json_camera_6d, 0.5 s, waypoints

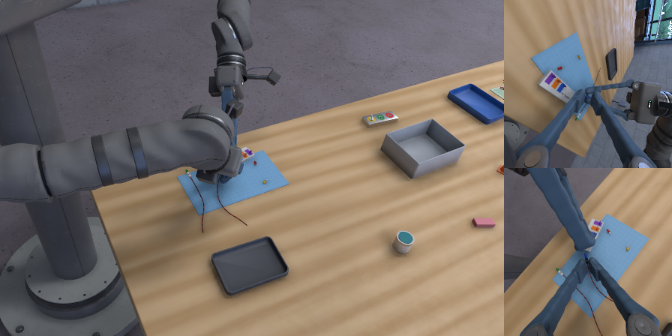R -66 11 917, 3 23 97, 96 26 -9, 4. L -47 -42 929, -2 99 -15, -11 -15 -98, 13. Camera 683, 9 -71 -70
{"right": {"position": [-0.066, 0.011, 0.917], "rotation": [0.273, -0.938, 0.212, 0.961, 0.260, -0.088], "gripper": 0.004}, "left": {"position": [-0.047, -0.042, 0.929], "rotation": [0.994, -0.001, -0.106, -0.105, -0.152, -0.983], "gripper": 0.013}}

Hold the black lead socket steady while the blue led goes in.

{"right": {"position": [-0.065, 0.010, 0.918], "rotation": [0.285, -0.901, 0.327, 0.958, 0.267, -0.101], "gripper": 0.003}, "left": {"position": [-0.027, -0.069, 0.959], "rotation": [0.994, -0.005, -0.113, -0.112, -0.149, -0.982], "gripper": 0.013}}
